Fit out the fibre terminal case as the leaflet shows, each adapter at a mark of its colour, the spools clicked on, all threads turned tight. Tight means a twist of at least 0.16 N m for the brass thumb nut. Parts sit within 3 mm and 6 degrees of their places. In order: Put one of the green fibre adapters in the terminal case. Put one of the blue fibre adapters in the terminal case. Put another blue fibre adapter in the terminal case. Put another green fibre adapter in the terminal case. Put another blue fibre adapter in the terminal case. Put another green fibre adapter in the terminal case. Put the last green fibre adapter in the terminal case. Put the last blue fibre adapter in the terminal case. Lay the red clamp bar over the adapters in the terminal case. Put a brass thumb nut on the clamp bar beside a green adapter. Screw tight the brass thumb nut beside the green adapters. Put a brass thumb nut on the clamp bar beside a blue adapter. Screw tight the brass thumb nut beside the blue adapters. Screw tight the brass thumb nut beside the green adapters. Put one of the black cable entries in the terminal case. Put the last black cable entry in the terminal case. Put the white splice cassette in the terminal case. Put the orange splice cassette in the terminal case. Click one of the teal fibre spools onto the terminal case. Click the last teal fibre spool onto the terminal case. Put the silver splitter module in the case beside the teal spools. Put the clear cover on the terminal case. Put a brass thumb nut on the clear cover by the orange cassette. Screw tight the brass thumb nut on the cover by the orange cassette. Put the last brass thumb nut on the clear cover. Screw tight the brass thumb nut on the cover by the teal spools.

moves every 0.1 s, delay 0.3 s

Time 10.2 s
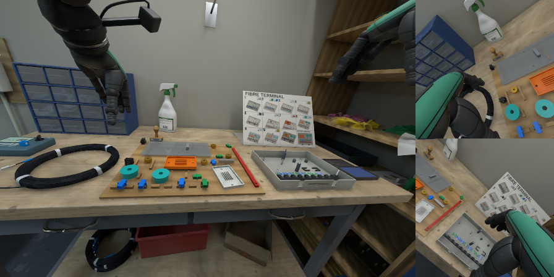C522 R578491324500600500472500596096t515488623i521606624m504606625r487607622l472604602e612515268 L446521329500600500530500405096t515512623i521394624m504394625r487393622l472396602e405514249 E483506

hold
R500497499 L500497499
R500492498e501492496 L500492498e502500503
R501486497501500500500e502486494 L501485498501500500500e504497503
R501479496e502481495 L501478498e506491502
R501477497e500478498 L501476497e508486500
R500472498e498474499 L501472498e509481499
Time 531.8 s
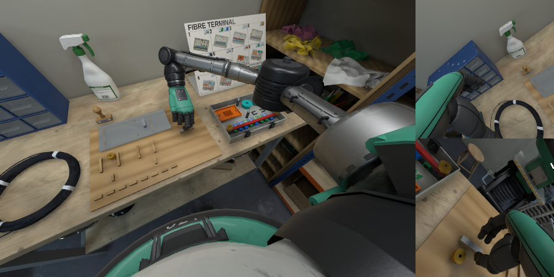C555 R477600338485599492546500411022t515528625i524565625m506565626r490540566l478539559e538545318 L382515278500600500548500412096t515512623i521394624m504394625r487393622l472396602e375524198 E482552

R499512498504501492500e487500498
R500513499
R500512500501500499500
R501507500
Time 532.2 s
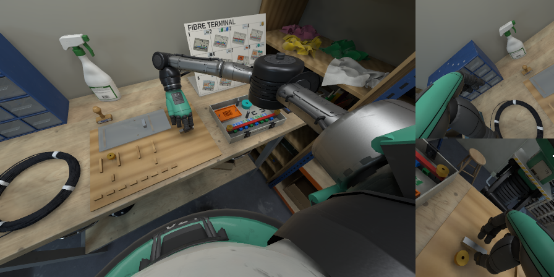C555 R477602338495600498546500411022t515528625i524565625m506565626r490540566l478539559e534543317 L382515278500600500548500412096t515512623i521394624m504394625r487393622l472396602e375524198 E482552

hold
hold
Rt500504500i500497500m500497500
R500500500t500506500i500495500m500494500
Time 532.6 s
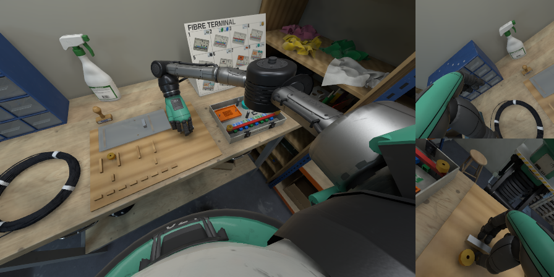C555 R477608337500600500545500411022t515528625i524565625m506565626r490540566l478539559e531544317 L382515278500600500548500412096t515512623i521394624m504394625r487393622l472396602e375524198 E482552

R500500500t500506500i500495500
Rt500504499i500498499m500498499
Rt501513496i499493498m500494497r500500498l501500499
Rt500502499i500499500m500498499r499500500l501500500
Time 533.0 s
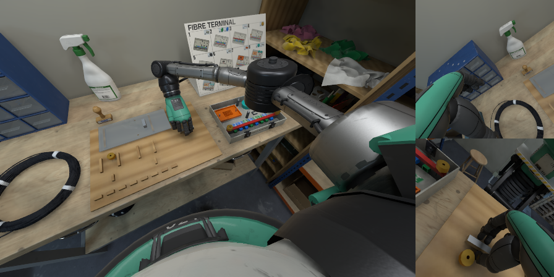C555 R477608337500600500545500411019t515530625i524564626m506564626r490540566l478539559e532544317 L382515278500600500548500412096t515512623i521394624m504394625r487393622l472396602e375524198 E482552

Rt500507498i499496499m500495499r500500499l500500499
Rt501514495i498492497m500492497r500500497l500500498
R500499500t502518494i498491497m500491496
R500494500t502517494l501501497
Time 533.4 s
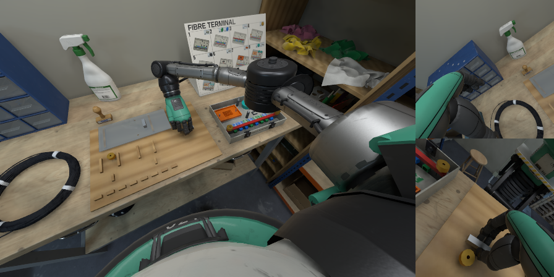C555 R477608337500600500545500411008t515536624i524559625m506559625r490540565l479539559e532544317 L382515278500600500548500412096t515512623i521394624m504394625r487393622l472396602e375524198 E482552

R500489500t501515495i499493498m499493497r500500497
R500486500t501513496l501501498
R500488500t501511496i499494498m499494497r500500497l500500498
R500492500t501510497i499495498m500495498r500500497l500500498
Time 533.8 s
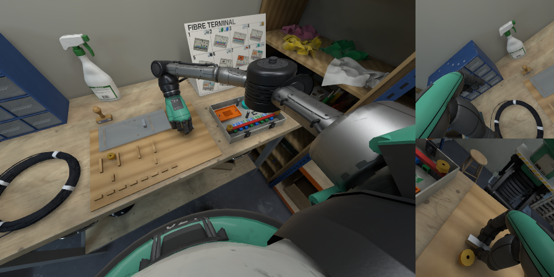C555 R477607337500600500545500411007t515536624i523559625m507558625r490540562l479539557e532544317 L382515278500600500548500412096t515512623i521394624m504394625r487393622l472396602e375524198 E482552

Rt501509497m500496498l500500498
Rr500501498l500501498
Rt500508498i500496499l500501498
R501498499r499501499
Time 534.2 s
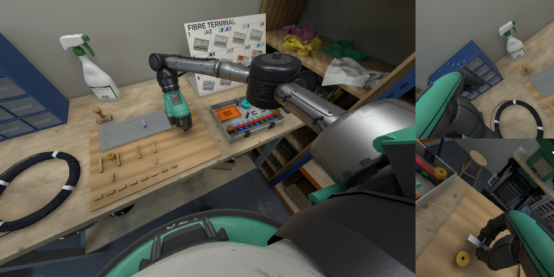C555 R477602338500600500545500411007t515536624i523559625m506558625r490540559l479540554e533542317 L382515278500600500548500412096t515512623i521394624m504394625r487393622l472396602e375524198 E482552

R504487501499503500500e506491503
R507475503499508500500t500509497r499501499l500501499e512482505
R513476505499514500500t500508498e519484507
R516483506498518500500t500507498i499497499m500497499r500502499
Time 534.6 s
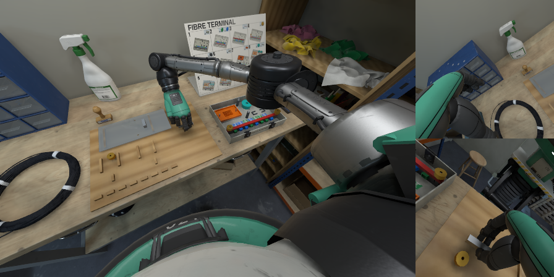C555 R477602337500600500545500411008t515536624i524559625m506558625r490541557l478541552e533542317 L382515278500600500548500412096t515512623i521394624m504394625r487393622l472396602e375524198 E482552

R519491507497520500500t500506498
R519494507497520500500r500501500
R519497506498520500500t500505498i500498499r500500501l500499501
R518497506498519500500
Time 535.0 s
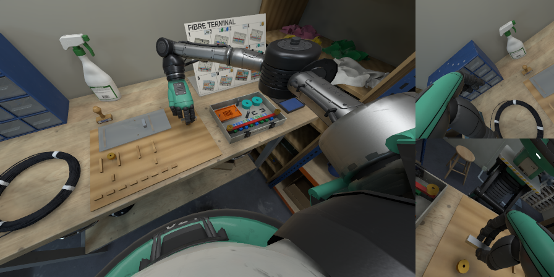C555 R481594339500600499532499405008t515536624i524559625m506558625r490542556l478542551e540537320 L382515278500600500548500412096t515512623i521394624m504394625r487393622l472396602e375524198 E482552

R518499507498519500500t501506498i500497499
R518500507498520500500t501509497i499496499m499495498l501500500
R519500507498520501500t501511497i499495499m499494498e530499497
R519499507498520501500t501512496i499494498m499494497r500500499
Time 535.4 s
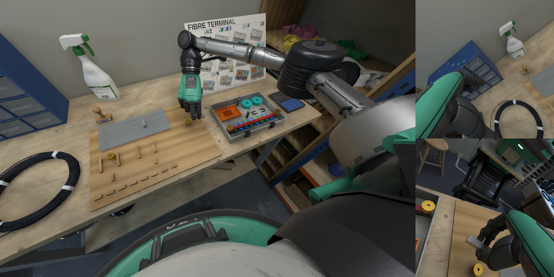C555 R490592342499600496500496400008t515535624i524559625m507559625r490543557l478541551e552538320 L382515278500600500548500412096t515512623i521394624m504394625r487393622l472396602e375524198 E482552

R519499507498520501500
R518499506498520501500t501510497m500495498
R519500506499520501500i499495498
R519500506499519502500
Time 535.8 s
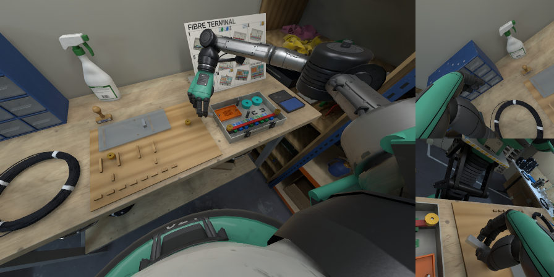C555 R497591345497600494472493404008t515536624i523559625m506558625r490543557l478541551e564538319 L382514278500600500548500412096t515512623i521394624m504394625r487393622l472396602e375524198 E482552

R519500507498519502500
R519499507498520501500t500509497
R519499506499520501500i500496499
R519500506499520502500
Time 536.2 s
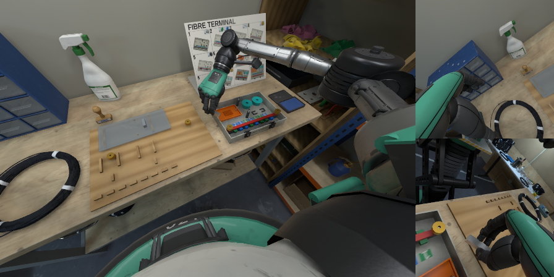C555 R505592348493600493446491416008t515536624i523558625m506558625r490543556l478541551e576539316 L382514278500600500548500412096t515512623i521394624m504394625r487393622l472396602e375524198 E482552

R518500506499520502500
R519499506499520502500
R519499506500520502500
R519500506500520502500t500508498m500496498
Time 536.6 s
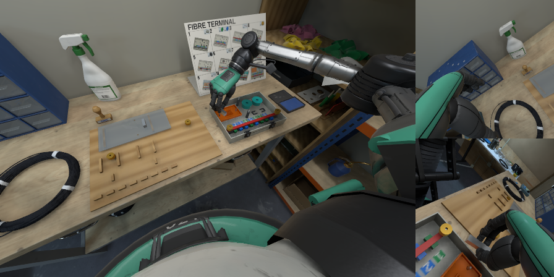C555 R512591351489599494425488435008t515536624i524559625m506558625r490543556l478541551e588539311 L382514278500600500548500412096t515512623i521394624m504394625r487393622l472396602e375524198 E482552

R518500506499519502500
R518499506499519502500
R518500506500520502500t501508498i499497499
R519500506500520501500t501507498
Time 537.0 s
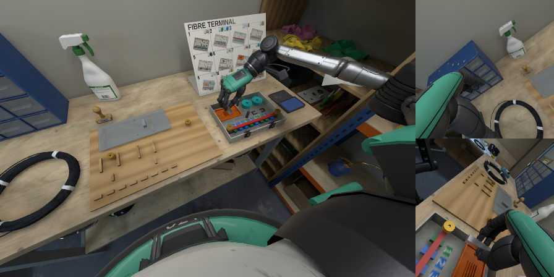C555 R520591354485599497410485460008t515536624i524559625m506558625r490543556l478541551e598539303 L382514278500600500548500412096t515512623i521394624m504394625r487393622l472396602e375524198 E482552

R519500506500520502500
R519500506501520502500t500506498
R519500505501520502500m500497498
R518499505500519502500m500497499r500500501
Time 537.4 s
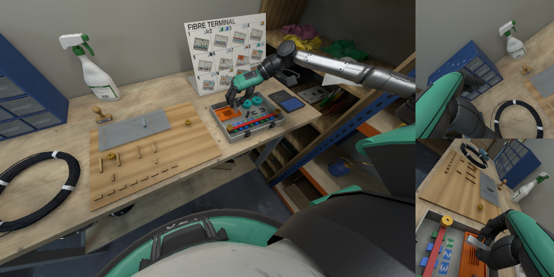C555 R526592356483598500403483483008t515535624i524558625m506558625r490543556l478541551e607537296 L382514278500600500548500412096t515512623i521394624m504394625r487393622l472396602e375524198 E482552

R518500506500519502500t500507498
R518500506501520501500t501509498m499496499
R518500506501520501500i499496499m499495498r500500499
R518499505501520501500
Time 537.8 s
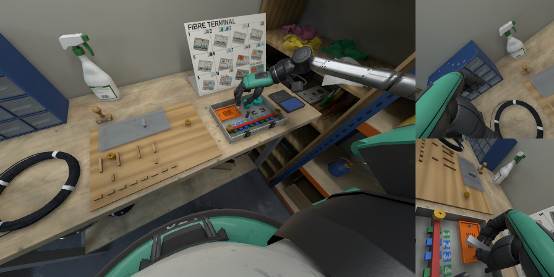C555 R535591359481598507403480515008t515535624i524559625m507558625r490543556l478541551e613535287 L382514278500600500548500412096t515512623i521394624m504394625r487393622l472396602e375524198 E482552

R518500505501520501500t500507498m500496498
R518500505502520502500t500505498i500497499
R517500506502519502500t500504499m500497499r500500501l500500501
R517501506501519501500t500503499i500498499m500498499r500499502l500500502
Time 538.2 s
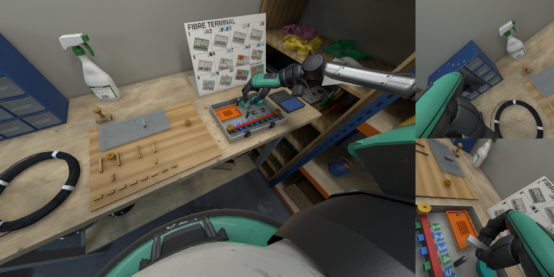C555 R541592362481598512410478538008t515536624i523559625m506558625r490543557l478541551e618532280 L382514278500600500548500412096t515512623i521394624m504394625r487393622l472396602e375524198 E482552

R517503506501520500500t500504499
R517506505501520501500i500499500r500499502l501499502
R517510505501520501500t500506498
R516515505501518501500i500498499
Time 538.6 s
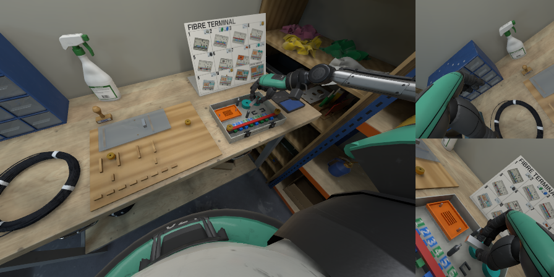C555 R550592365484597520427475564009t515534625i524558625m506558625r490542557l478541552e620530274 L382514278500600500548500412096t515512623i521394624m504394625r487393622l472396602e375524198 E482552

R512522504501514500500i499497499m500497499r500501499l500500499
R508527502501509500500
R504519501t501508498i499496499m500495498l500501499
Rt501509498r499501498l500501499
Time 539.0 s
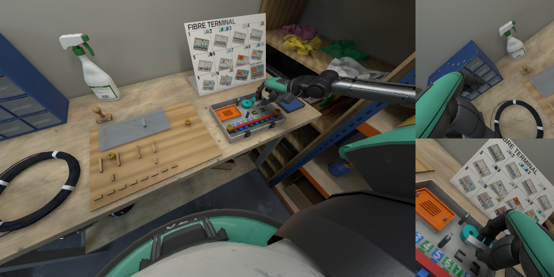C555 R557596368490596525448473581009t515535624i524559625m506559625r490541559l479540554e621529271 L382514278500600500548500412096t515512623i521394624m504394625r487393622l472396602e375524198 E482552

Rl500501499
Rt501508498l500501499
Rt500506498m499496499r500500499
Rt500505498i500497499m499497499l501500500
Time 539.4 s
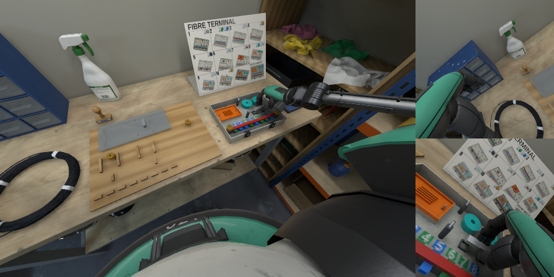C555 R559603369491596527455472585008t515535624i524558625m506558625r490543558l478541553e621530272 L382514278500600500548500412096t515512623i521394624m504394625r487393622l472396602e375524198 E482552

R500502501500501500500t500503499i500498499m500498499r500499501l501499501
R501506501499501499500i500499500r500499503l501499502
R502507501t500505499
R501506501t501507498i499498499m500497499
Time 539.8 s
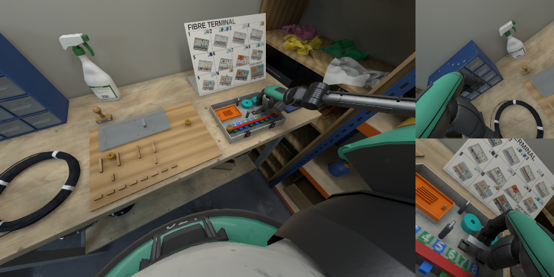C555 R559603369492596527455472585008t515535624i524558625m506558625r490543556l478542552e621530273 L382514278500600500548500412096t515512623i521394624m504394625r487393622l472396602e375524198 E482552

R500505500i499497499r500500499
R500504500t500506499r500500499
R500502499
R498501499l500500499
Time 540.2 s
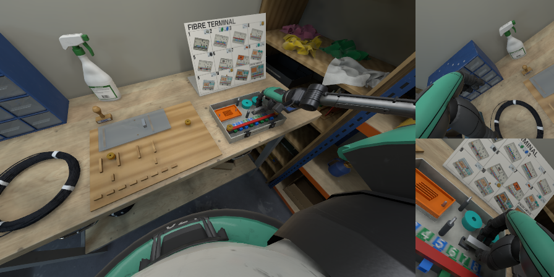C555 R560606369493596526456473585009t515535624i524559625m507558625r490542559l479541554e620531274 L382514278500600500548500412096t515512623i521394624m504394625r487393622l472396602e375524198 E482552

R498501499499500501500t500505499
R500501500497501504500t500504499i500498500m499498499r500500501l501500500
R502501500497501505500t501503499i500499500l501499502
R502500498498500503500m500499500r500499503
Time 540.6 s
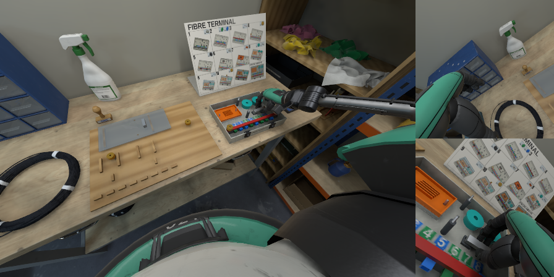C555 R560607369493596526456473585008t515535625i523559625m507558625r490542559l479541554e620531274 L382514278500600500548500412096t515512623i521394624m504394625r487393622l472396602e375524198 E482552

R502500500495500499500t500502499l500499502
R501500503490500496500r500499503l500500502
R499502505486500494500l500500502
R498503505485500493500r500500502
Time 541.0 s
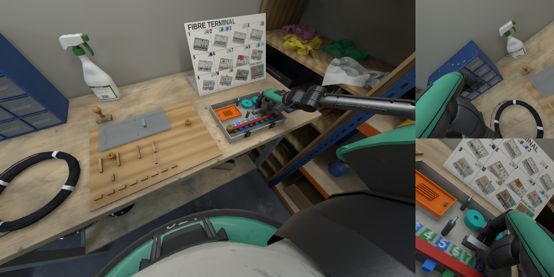C555 R560608369488597523457474587009t515534625i524559626m506558625r490542560l479540554e620531274 L382514278500600500548500412096t515512623i521394624m504394625r487393622l472396602e375524198 E482552

R499502504488500494500i500499499l501500501
R500502502493500497500r500500501
Rt500504499
Rt500507499i500498500m500499500r500500499
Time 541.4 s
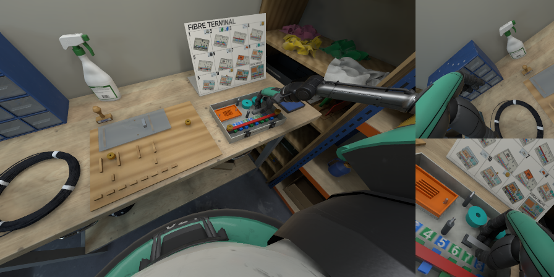C555 R560608370495600506456493590009t515534625i524559626m506558625r490541563l478540557e618533279 L382514278500600500548500412096t515512623i521394624m504394625r487393622l472396602e375524198 E482552

Rt500508498i499497500m500498499r500500497l500500498
Rt500504499i500498500m500499500r500500499l500500499
Rt500499500i500500499m500499500r500500501l500500501
Rt500498500i500501499m500501500l500500501
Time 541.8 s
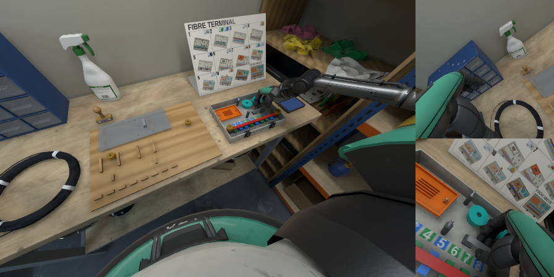C555 R560608370498600500456499590009t515534625i524559625m506558625r490541564l479540557e617534281 L382514278500600500548500412096t515512623i521394624m504394625r487393622l472396602e375524198 E482552

Rt500498500i500502500m500502500
Rt500498499i500503500m500503500
Rt500497499i500504500m500504500
Rt500496500m500506501
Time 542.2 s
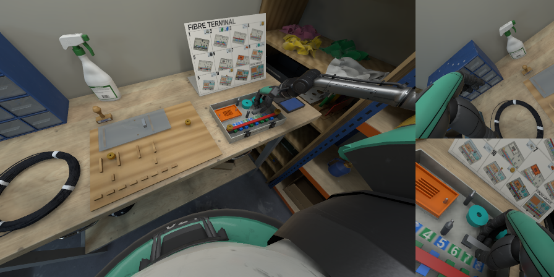C555 R560608370498600500456499590010t515533625i524559625m507558625r490541563l479540557e617534281 L382514278500600500548500412096t515512623i521394624m504394625r487393622l472396602e375524198 E482552

Rm500507501
hold
R500501501m500508502
R500501501
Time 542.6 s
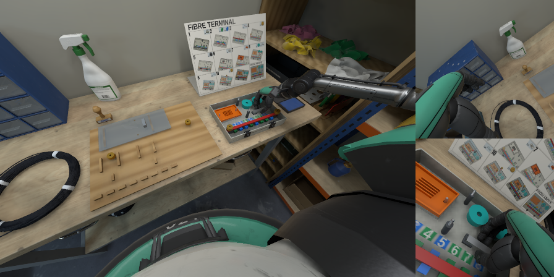C555 R560608370498600500456499590015t515531624i524562625m507559624r490541563l478540557e617534281 L382514278500600500548500412096t515512623i521394624m504394625r487393622l472396602e375524198 E482552

R501500500m500508503
R501498500t500498500i500503501m499512503r500500501l500500501
R500496501m499513503r500500502
R500492502t500497500i500504501m499513502l500500502
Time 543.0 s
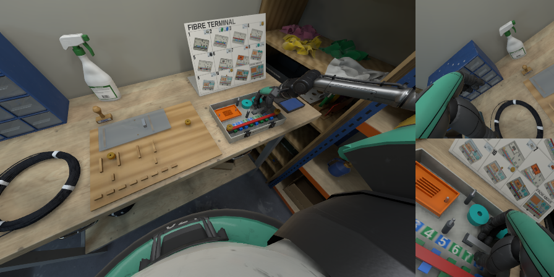C555 R560608369498600500456499590019t515528625i524563625m506561624r490541563l478540557e617534281 L382514278500600500548500412096t515512623i521394624m504394625r487393622l472396602e375524199 E482552

R500489502i500503500m500513501
R497484502501499500500t500502500i500499500m500507501
R492476500501497500500m501494500l501499501
R481473496501493500500m501490499
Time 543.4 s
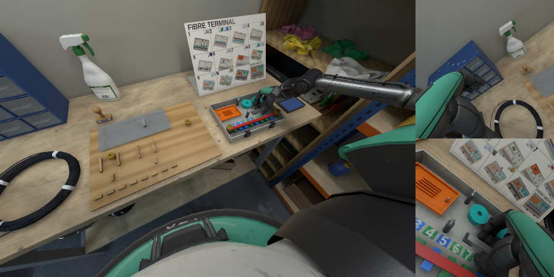C555 R560608369498600499456500590024t515526625i524566626m506565625r490541565l478540558e617534281 L382514278500600500548500412096t515512623i521394624m504394625r487393622l472396602e375524198 E482552

R465479492501488501500m500491499r500499501
R453488490501484501500
R449495490501482501500
R448498490502481501500
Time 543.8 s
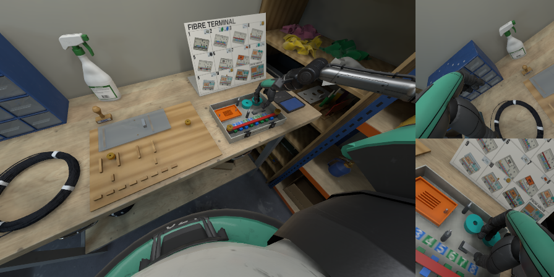C555 R558600369498600501453499588026t515527625i524566626m506572627r490541565l479539560e618533280 L382514278500600500548500412096t515512623i521394624m504394625r487393622l472396602e375524198 E482552

R449500490502481502500
R449500489502481502500
R449500489501482502500e481510524
R449499489501482502500e479507525
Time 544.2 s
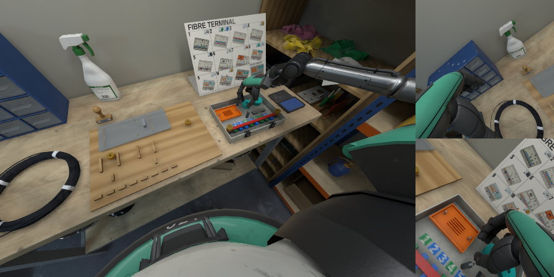C555 R539595365497600502434497575022t515528625i524565626m506565626r490540566l479539560e614536287 L382514278500600500548500412096t515512623i521394624m504394625r487393622l472396602e375524198 E482552

R449499490501482502500
R449500490502481502500
R449500490501481502500
R450500490501482502500
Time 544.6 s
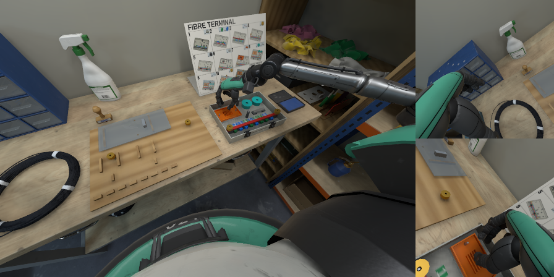C555 R517595360494600502417494555022t515528625i524565626m506565626r490540566l479539560e606540296 L382514278500600500548500412096t515512623i521394624m504394625r487393622l472396602e375524198 E482552

R449499490501482503500
R449500490501482503500
R449499491501482503500e459508520
R449500491501482502500e456506518
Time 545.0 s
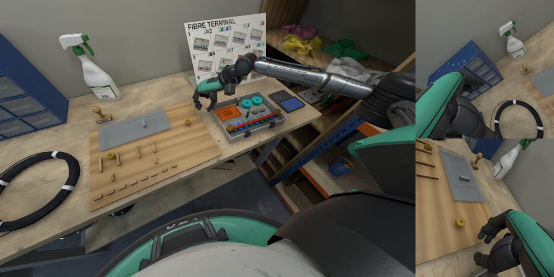C555 R496595355492600502405491530022t515528625i524565626m506565626r490540566l479539560e593544306 L382514278500600500548500412096t515512623i521394624m504394625r487393622l472396602e375524198 E482552

R449499491501482502500
R449499490500481502500
R449499490500481503500
R449500490501482503500
